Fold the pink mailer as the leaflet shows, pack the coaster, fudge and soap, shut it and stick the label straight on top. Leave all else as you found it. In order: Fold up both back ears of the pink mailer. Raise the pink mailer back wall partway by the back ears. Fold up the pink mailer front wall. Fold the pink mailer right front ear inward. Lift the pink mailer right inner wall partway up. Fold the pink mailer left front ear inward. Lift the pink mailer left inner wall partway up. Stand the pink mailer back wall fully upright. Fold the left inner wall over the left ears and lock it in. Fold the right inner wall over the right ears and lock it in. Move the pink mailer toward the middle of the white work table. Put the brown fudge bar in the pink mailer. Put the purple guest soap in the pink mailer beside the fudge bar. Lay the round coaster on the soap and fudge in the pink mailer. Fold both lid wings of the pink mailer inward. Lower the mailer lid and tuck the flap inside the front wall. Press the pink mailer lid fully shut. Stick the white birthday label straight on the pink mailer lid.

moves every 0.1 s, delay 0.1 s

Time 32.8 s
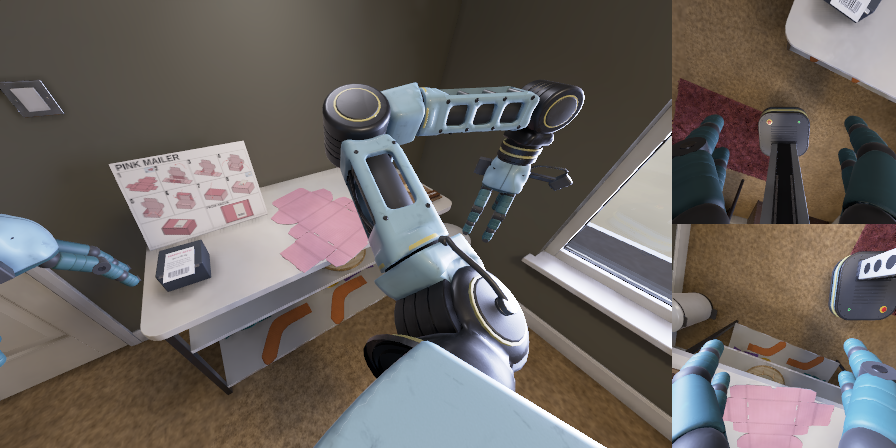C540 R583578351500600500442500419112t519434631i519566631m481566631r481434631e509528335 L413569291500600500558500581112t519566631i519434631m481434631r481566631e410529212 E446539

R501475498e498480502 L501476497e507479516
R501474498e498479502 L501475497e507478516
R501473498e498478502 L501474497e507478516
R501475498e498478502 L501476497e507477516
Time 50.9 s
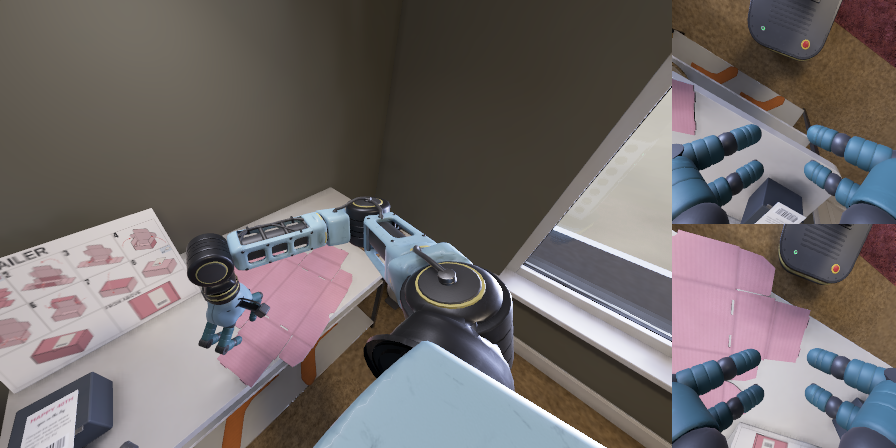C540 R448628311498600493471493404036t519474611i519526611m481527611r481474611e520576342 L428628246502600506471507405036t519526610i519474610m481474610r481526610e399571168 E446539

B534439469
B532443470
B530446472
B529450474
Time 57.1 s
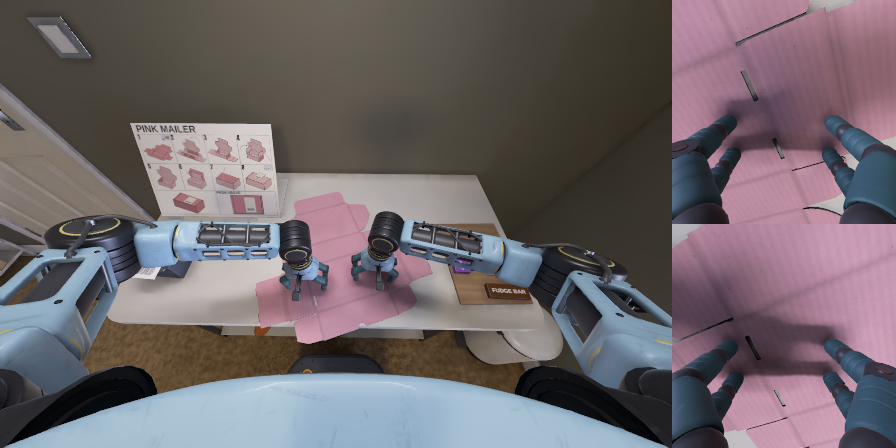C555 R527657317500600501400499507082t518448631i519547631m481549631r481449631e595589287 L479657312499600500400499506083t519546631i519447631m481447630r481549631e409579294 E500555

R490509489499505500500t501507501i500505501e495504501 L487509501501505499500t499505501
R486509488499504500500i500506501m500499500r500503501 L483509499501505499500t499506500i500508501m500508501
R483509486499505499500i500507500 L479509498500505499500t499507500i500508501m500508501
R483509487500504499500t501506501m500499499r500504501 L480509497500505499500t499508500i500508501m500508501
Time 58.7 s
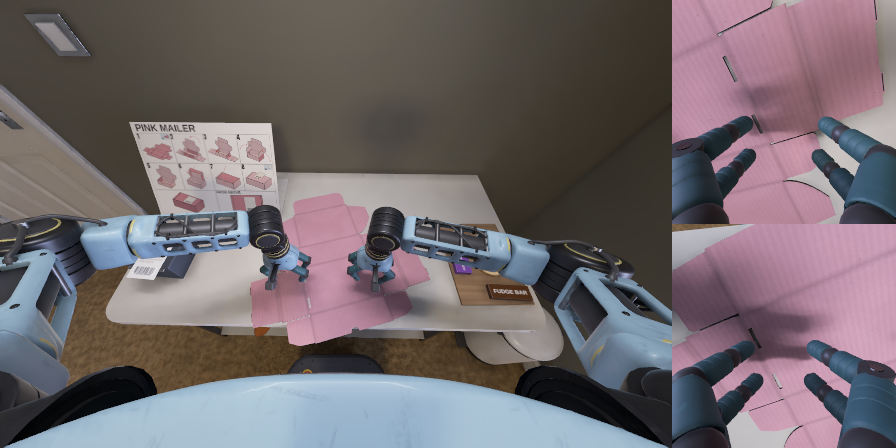C555 R524649314496600500401496509053t519463629i519532629m481532629r481467629e597587287 L468649315504600500401504509061t519540628i519462628m481463628r481537628e398573287 E500555

R508488509501495503500t500508498i500491498m500491497r500509498 L492488509500495498500t500491499i500514498m500513498r500487498
R508488509500495503500t500503492i500499492m500499492r500501492 L493488509500495498500t500496492i500503492m500503492r500498492
R507489509500495502500t500502492 L493488509500495498500t500498492i500500492
R505492506i500504492m500504492r500497492 L495492506i500496492m500496492r500504492
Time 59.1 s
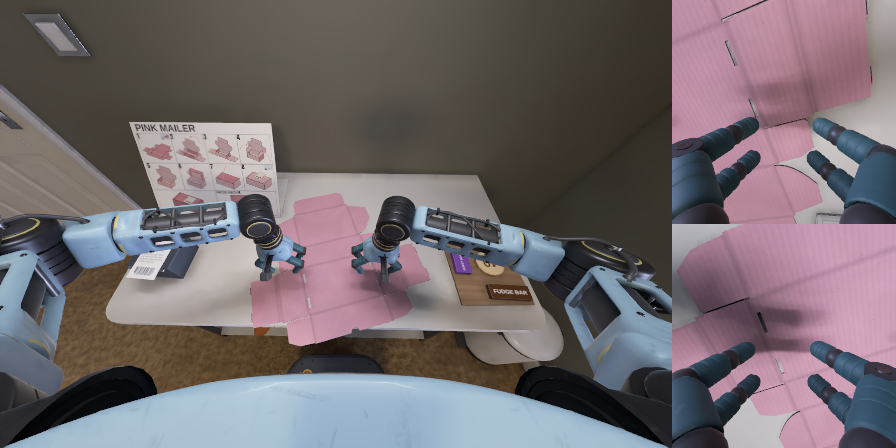C555 R526644318492600500400492503050t519466623i519532624m481532624r481468624e600584286 L466644319507600500400507503049t519534623i519469624m481468624r481532624e396570285 E500555

Rt500503499i500494498m500494498r500506498 L498496502500498499500t500496499i500506498m500506498r500493498
Rt500499500i500501499m500502500r500499499 Lt500501500i500498500m500498500r500502500
Rt500499499i500501498m500501499r500499498 Lt500501499i500498499m500499499r500501499
R501500499i500503498 L500500499
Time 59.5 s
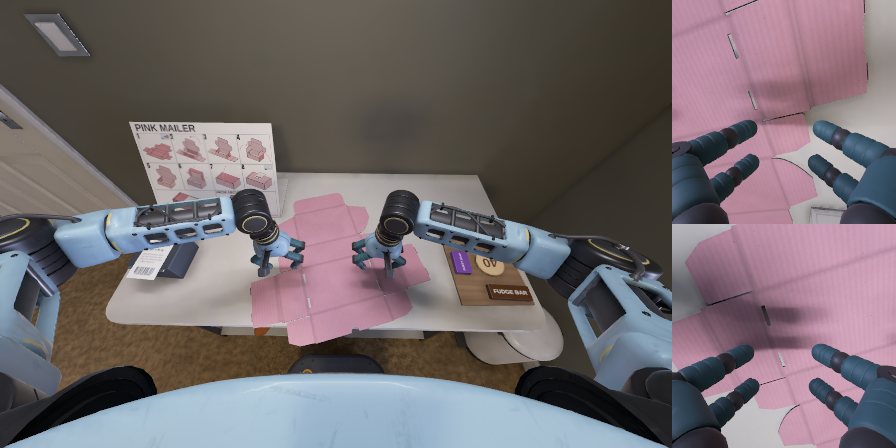C555 R527643319492600500400492501051t519466619i519533620m481533619r481467620e601583286 L465643320509600500400509501049t519533619i519468620m481468619r481532619e395570285 E500555

hold
Lr500501499
R501500499
R502500500 L501499500
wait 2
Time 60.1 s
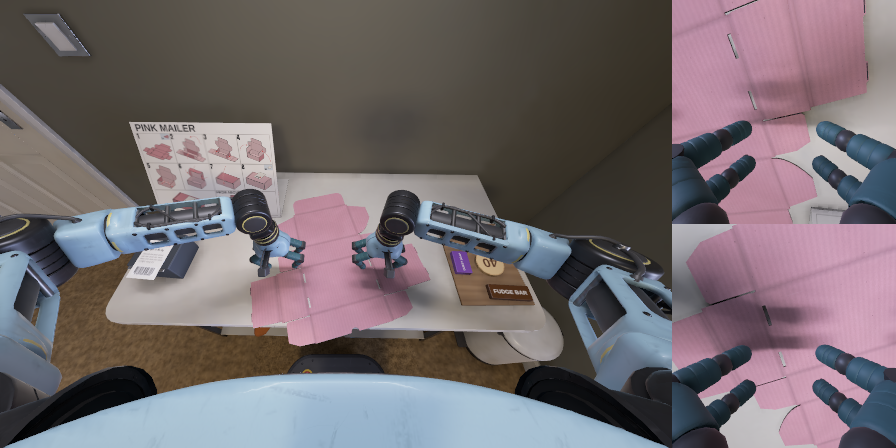C555 R528643319492600500400492501054t519465618i519535618m481535618r481465617e601583286 L465643320509600500400509501055t519535618i519465618m481465618r481535618e395570285 E500555

hold
R504504510500496501500t500503498i500498498m500497498r500502498 L498505502500496499500t500496497i500504497m500503497r500496497
R508508523500493502500t500503499i500496499m500496499r500504499 L495511505500491498500t500497499i500504499m500504499r500496499e500501499
R512512535500490502500t500506495i500494495m500494495r500506495 L492515508500488498500t500494495i500506495m500506495r500494495
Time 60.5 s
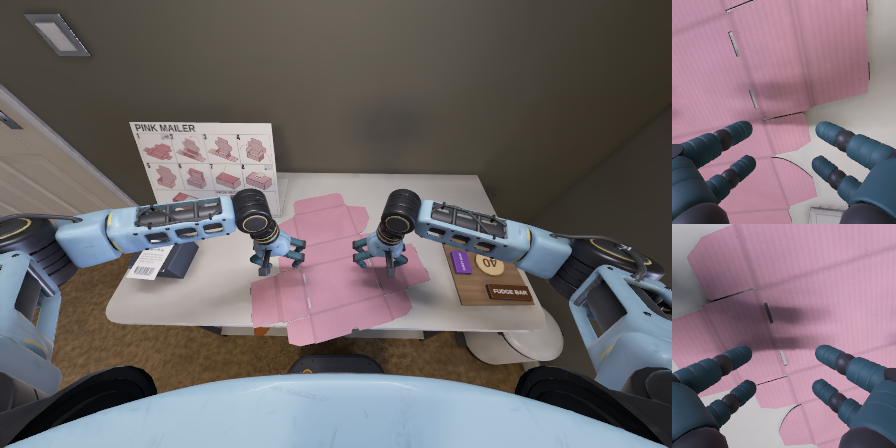C555 R529644321491600499400491499052t519466617i519534617m481534617r481466617e601583286 L465644320509600500400509498051t519533617i519466617m481466617r481534617e395570285 E500555

R513514541500488502500t500502499i500497499m500497499r500504499 L492515509501487498500t500498499i500503499m500503499r500497499
R514515543501487502500t500505496i500496496m500496496r500504496 L492515509501487498500t500496499i500506498m500506498r500494498
R513516543501487503500t500502499i500498499m500498499r500502499 L493516508501487497500t500496496i500504496m500503496r500497496
R512518539501488503500t500504498i500494498m500495498r500505498 L495518507500489497500t500497496i500503496
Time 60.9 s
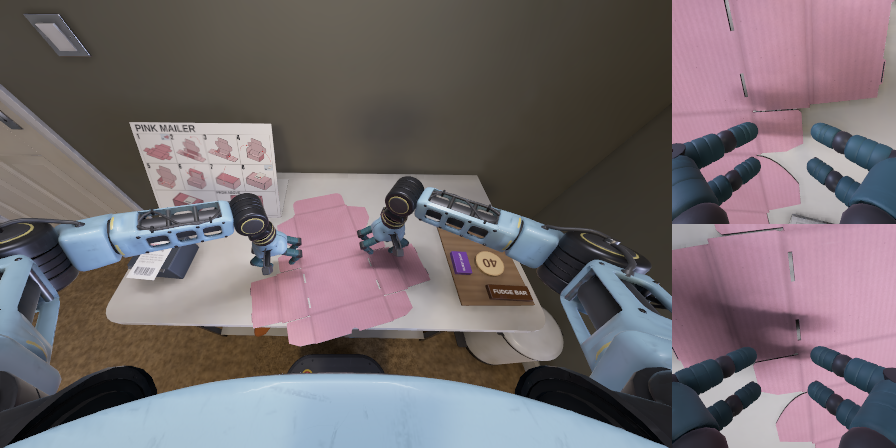C555 R533649335489599497402489485042t519471614i519529614m481529614r481471614e598583288 L462649324512599502402512483042t519529615i519471615m481472614r481528614e394571283 E500555

R509521533501490502500t500500499i500500499m500500499r500500499 L497520505500492498500t500501500i500498500m500499500r500501500
R504525521501493501500t500502499i500497499m500497499r500503499 L500524503500495499500t500498499i500503498m500503498r500497498
R500527510t500501498i500500498m500500498r500500498 L502526502t500499500i500499500m500500499r500499500
R498523502t500501499i500499499m500498499r500501499 L502522500t500497498i500504498m500504498r500496498
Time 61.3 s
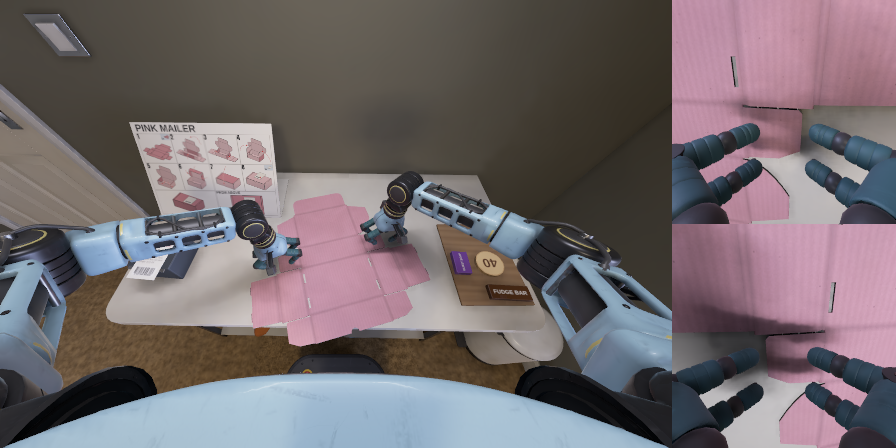C555 R535657346487599496404486474038t519473612i519527613m481527613r481474612e592584291 L461657326514599503405514474037t519527612i519473612m481474612r481526612e395574283 E500555

R498516499t500500499i500500498m500500498r500500499 L502515500t500497498i500505498m500505498r500495498
R499508498t500501499i500498499m500498499r500502499 L501507499t500495497i500507496m500507497r500493496
R499503498t500499500i500501500m500501500r500499500 L502503500t500501500i500498500m500498500r500502500
R496503497t500499500i500501500m500501500r500499500 L505501501t500503501m500496501
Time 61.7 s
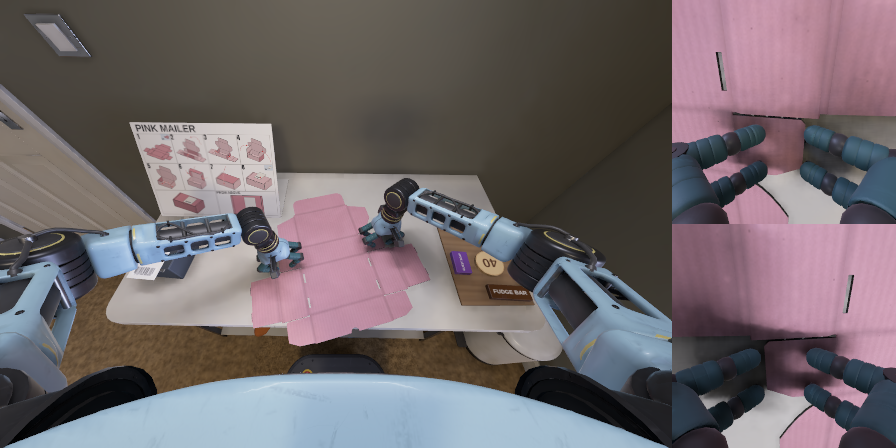C555 R535662347487599496405486473035t519474610i519526611m481526611r481475610e589586292 L462662326514599503405514473028t519523609i519478609m481479609r481521609e397577284 E500555

R492502496t500499501 L508500502r500506502
R488502496r500498500 L511500502t500504502r500505502
R488502496r500499501 L512501503
R489502496
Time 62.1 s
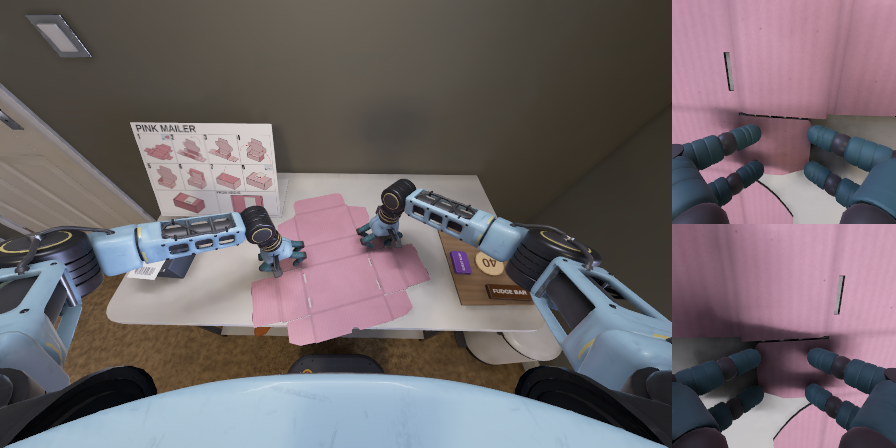C555 R533662346488599497404487474037t519474611i519527611m481527611r481474610e588587292 L464662327513599503405513473036t519526611i519474611m481474610r481526610e398578285 E500555

R491502497 L509502502r500502501
R492497497499500503500i500499500m500499500 L507496501501500497500
R492489497498500505500t500504499i500496499m500496499r500505498 L507488501502500495500t500498499i500502499m500502499r500498499
R490479496t500506497i500493497m500493497r500509496e506492502 L509479502t500495498i500505498m500505498r500493497
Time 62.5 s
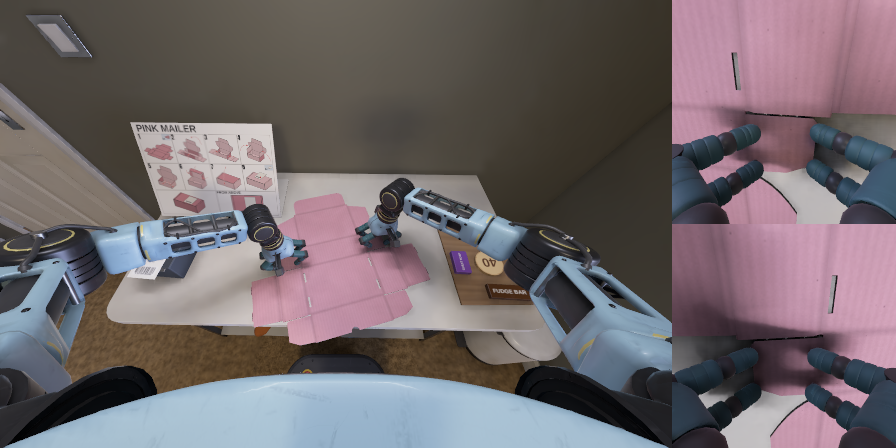C555 R532661346487599497404487474039t519471613i519527611m481526611r481471613e588587293 L464661328513599504405514473039t519529613i519474611m481474611r481529613e399577286 E500555

R487471495t500508496i500492497m500493497r500511495 L513471502t500492496i500508497m500508497r500489495
R481471492 L518470502i500507497
R477476491499499503500t500506497i500499500m500499500r500508496 L523475504501500497500t500493497i500503499m500503499r500491496
R474483491498500508500i500502501m500502501r500506498 L526482505502500493500t500496498i500499500m500499500r500494497e507496508
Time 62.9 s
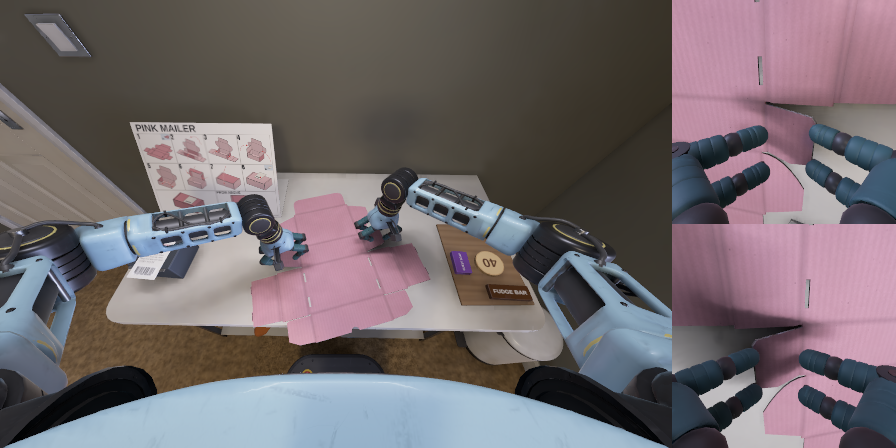C555 R530651346485599496405485474030t519473611i519519609m481520609r481473611e590583293 L467651328516599505405516474030t519527611i519480608m481481608r481527611e397575285 E500555

R474489491496500514500 L527488506503500487500
R474495491494500519500t500505498i500498498m500498498r500507497 L527493506505500481500t500496498i500501499m500501499r500494497
R476500492493500522500t500504498i500496497m500495497r500507497 L526498505506500478500t500496498i500504498m500504498r500494497
R476504492493500524500t500503499i500494496m500494496r500506498 L525503505506500476500
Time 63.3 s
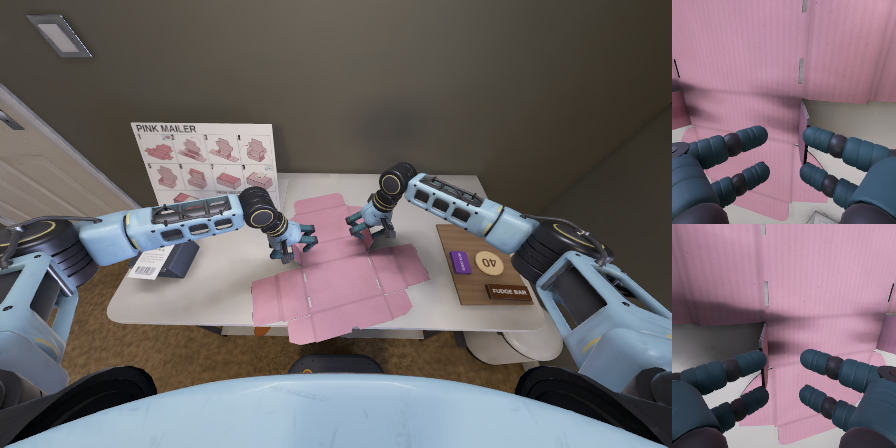C555 R521646343470595492408469475024t519480607i519520609m481520609r481480607e590583294 L476646331530595508408531475025t519521607i519480608m481480608r481521607e398574287 E500555

R475508491494500524500t500503499i500494497m500494497r500505498 L525508505506500477500t500498500i500506498m500506498r500495499
R475514491495500519500i500495498m500495498r500505499 L525515505506500481500t500498500i500505499m500505499r500495499
R476520492496501515500t500502500i500495499m500495499 L524521505505500485500t500498500i500505499m500505499r500495499
R479521493497501514500t500501501i500498501m500498501r500502501 L521522504505500485500t500499500i500502500m500503500r500498500
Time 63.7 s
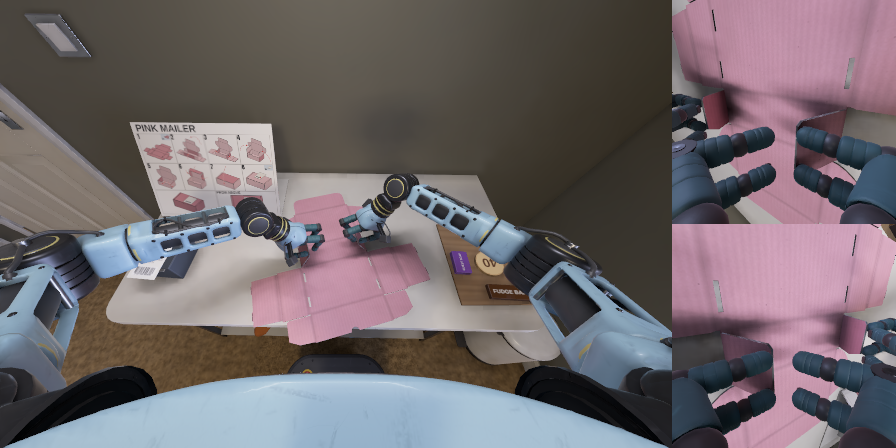C555 R512648340448584485419446478014t519484607i519514605m481514605r481486605e589589290 L485648333552584514419554477015t519517607i519486606m481486606r481516606e397578283 E500555

R484521494497501515500t500502500i500498501m500498501r500502501 L516521503504500485500t500498500i500502500m500503500r500498500
R491515495498500511500t500502500i500498500m500498500r500503500 L509515501504499489500t500498500i500503500m500503500r500497500
R497506497499500505500t500502500i500497500m500497500 L504506500502499495500t500498500
R505494500502500496500t500501500i500500501m500500501r500500501 L496494498500500504500t500499501i500501501m500500501r500499501
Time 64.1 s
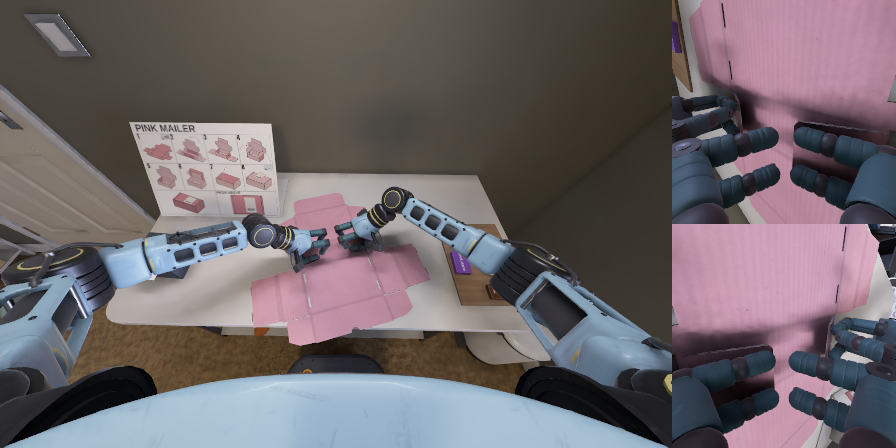C555 R506655338436575482428434480009t519486607i519511606m481511606r481488606e585595288 L490655334564575517428566480010t519515606i519489606m481490606r481513606e399584281 E500555

R512486502504500488500t500497501i500504502m500504502r500496502 L489486496497500512500t500502502i500496503m500495503r500504503
R519483504505500481500t500495502i500508503m500507503r500493503 L482483494495500519500t500504502i500493503m500492503r500506503
R523485506506500478500t500495503m500507503 L477485493494499522500t500504502i500493503r500506503
R524492507507500476500 L475492493494499525500t500504502e505482515
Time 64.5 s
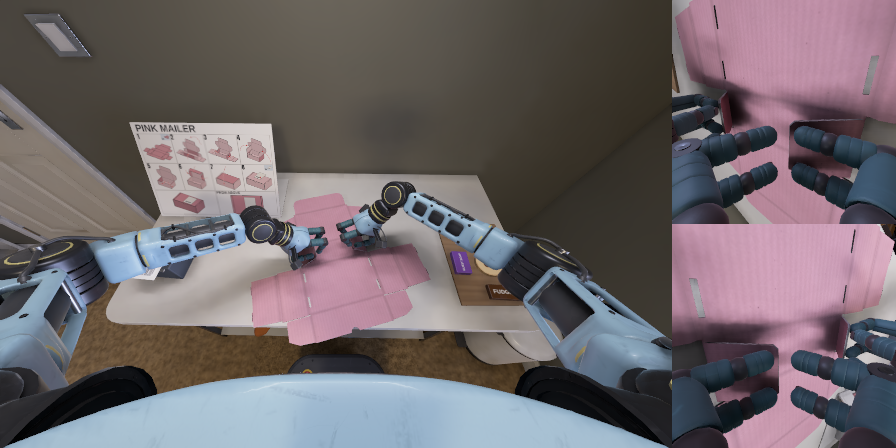C555 R511651340448584486419446478015t519484608i519515608m481515608r481485608e587592289 L486651333553584514419555478014t519516608i519486608m481485608r481515608e398581282 E500555

R523499507509501475500t500499501r500497502 L476499494495499527500t500502501e510485518
R522505507510501474500m500501500r500499501e497485512 L477506495496500528500i500499500
R521509506511501474500 L479509496497500528500
R519510506511501476500 L480509496497499527500t500499500
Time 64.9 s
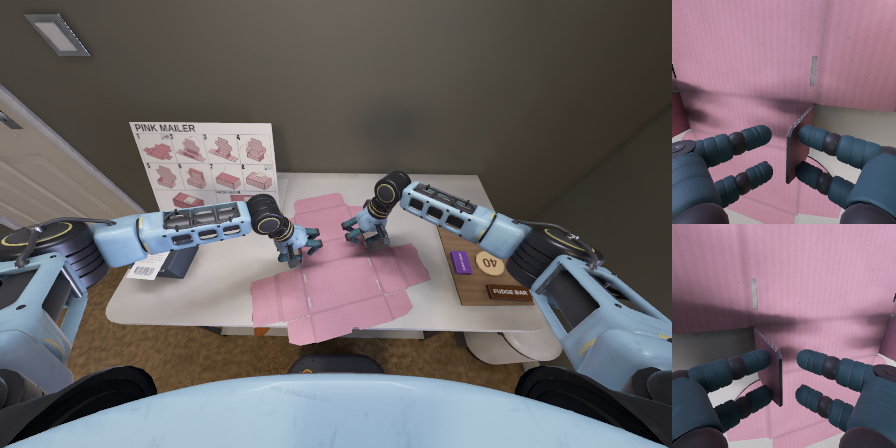C555 R519651342475597496407475474020t519482609i519518609m481518609r481482609e589586292 L477651331524596510407526475020t519519609i519482609m481483608r481518609e400576287 E500555

R516509505510501479500m500499499 L482508496498499524500
R509505503506500486500t500502498i500497498m500497498r500503498 L489506497499499517500t500498498i500503498m500502499r500497498
R503502500503500493500t500505500i500496500m500496500r500505500 L496503499t500495500i500504500m500504501r500495500
R499500499t500502499i500498499m500498499r500502498 L501501500t500498499i500502499m500502499r500498499
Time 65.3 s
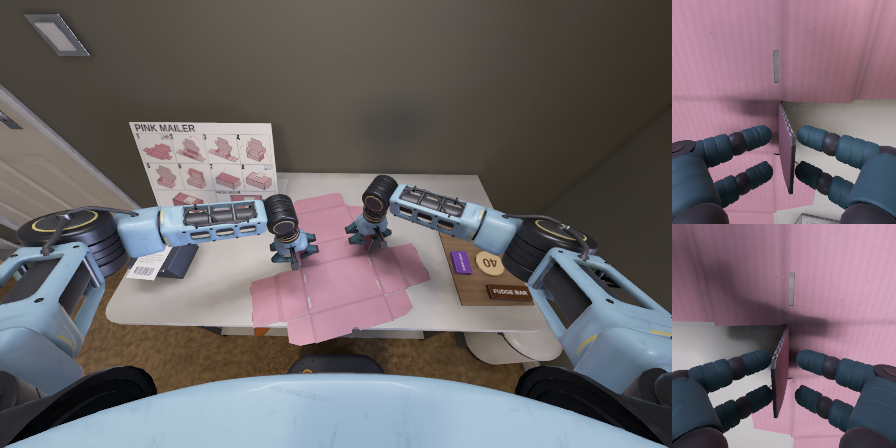C555 R525654344497600506404499473018t519483609i519517608m481517608r481483609e586583295 L471654330500600507404502473018t519517609i519483608m481483608r481517609e406575292 E500555

R498500498t500503501i500497501m500497501r500504501 L502499500t500496501i500504501m500503501r500496501
R497500498r500502501 L503499500t500499500i500501500m500501500r500499500
R497500498t500502499i500498499m500498499r500502499 L503499500t500498499i500503499m500503499r500497499
Rt500504498i500495498m500495498r500505497 Lt500495500i500505500m500505500r500495500
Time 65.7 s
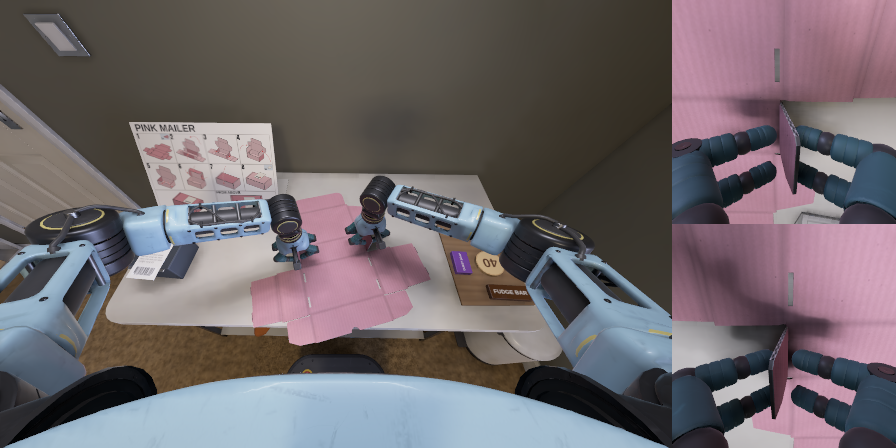C555 R524654344498600507404500474011t519486609i519514609m481514609r481487609e585583295 L472654330498600507404500473011t519514609i519486609m481486609r481514609e408575293 E500555

Rt500505497i500494496m500494496r500507496
Rt500504498i500495497r500506497 Li500504501m500504501r500496501
R500499499t500503499i500496498m500496498r500505498 Lt500495501i500504501m500504501r500495501
Rt500502500i500497500 Lt500495500i500505500m500505500r500495500
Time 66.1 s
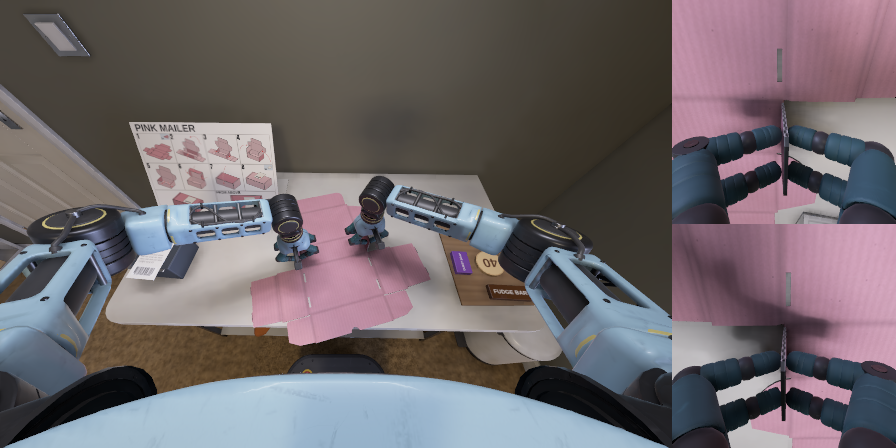C555 R524654344498600507404500474002t519491606i519509606m481509606r481492606e585584295 L472654330498600507404500473002t519509609i519491609m481491609r481509609e408575293 E500555

Ri500497500m500497500r500503499 Lt500501500i500501500m500503500r500499500
Rt500502500r500503499 Lt500499498i500502498m500502498r500498498
Ri500497499m500497499 Lt500498497i500505496m500504496r500496496
Lt500495496i500506494m500506494r500494494
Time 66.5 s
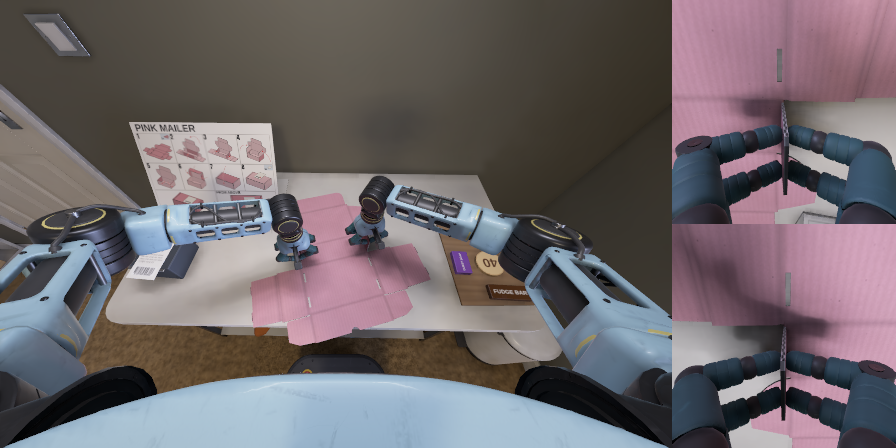C555 R524654344498600507404500474000t519492607i519508606m481508607r481492607e585583295 L472654330498600507404500473000t519508609i519492609m481492609r481508610e408575293 E500555

Lt500496497i500506495m500505495r500494495
Rr500504498 Li500505496m500505496
hold
R500500498500501500500 L499499500500502500500
R500500496500503500500 L499499502500503500500
R500500493500506500500 L497499505500506500500
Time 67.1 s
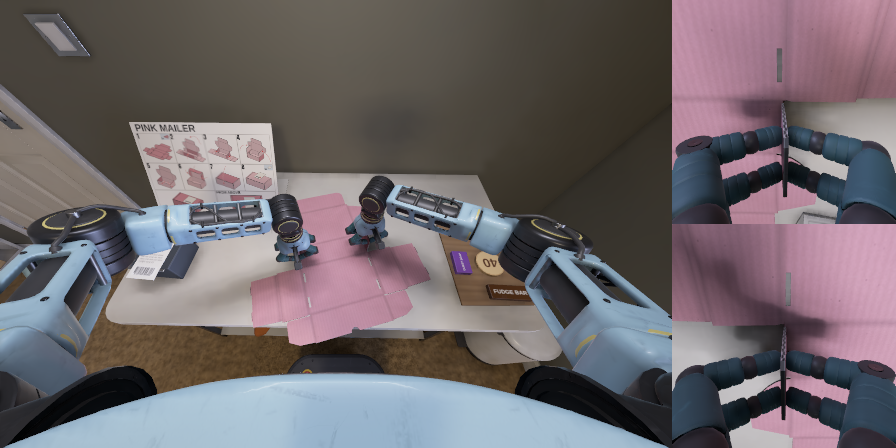C555 R524654344498600507403500474000t519492607i519508607m481508607r481493607e585583295 L472654330498600507404500474000t519507608i519493608m481493608r481507608e408575293 E500555

R500500490500509500500 L497500507500509500500
R500500487500512500500i500497498 L496500508500512500500
R500500485500513500500 L496499509500513500500
R500499485500513500500 L497499509500513500500
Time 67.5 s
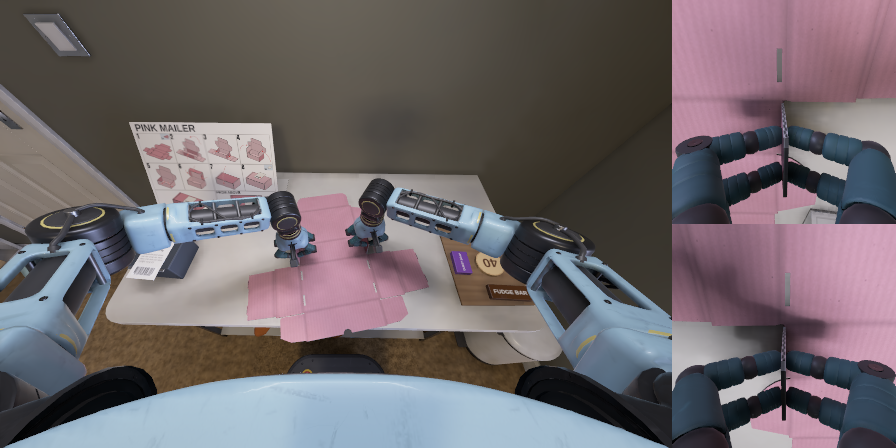C555 R524654341499600507401500483000t519492607i519508607m481508607r481493607e586584294 L471654333499600507401500483000t519507608i519493608m481493608r481507608e408575294 E500555

R499499486500512500500 L498499508500512500500
R499500488500509500500 L499499506500510500500
R499500491500506500500t500501499i500498498r500502498 L499499503500507500500t500498499i500504498m500503498r500496498
Ri500499500m500499500r500501500 L499499501t500499499i500501499m500501499r500499499
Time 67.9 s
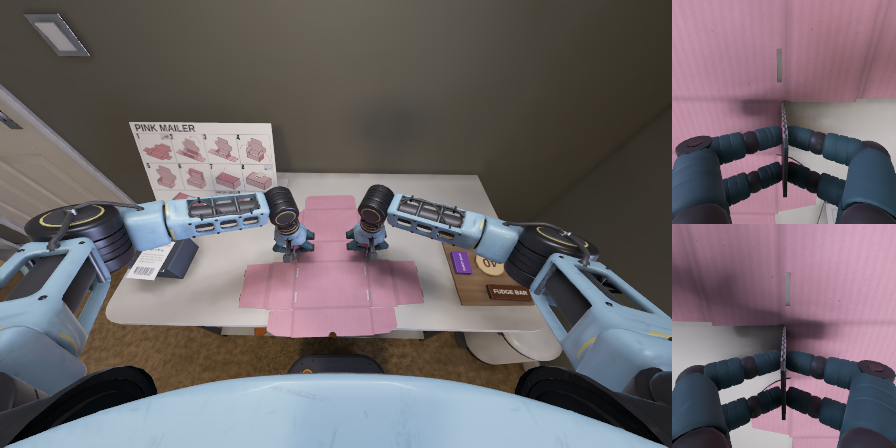C555 R523654337500600507400500498000t519492607i519508607m481508607r481493607e588586293 L470654336500600507400500498000t519507608i519493608m481493608r481507608e409574294 E500555

R501500498500502500500t500499500i500501500m500501500r500499500 Lt500501500i500499500m500499500r500501500
Lt500502500i500498500m500498500r500502500
R501500499
L499500499
